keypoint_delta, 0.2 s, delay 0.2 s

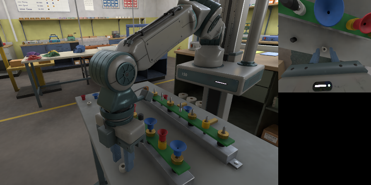R -50 296 275, 0 100 0, 75 0 -66, 33. Base. Camera 326, -1 40 92, 100 4 0

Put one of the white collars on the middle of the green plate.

R500517500 B500500500
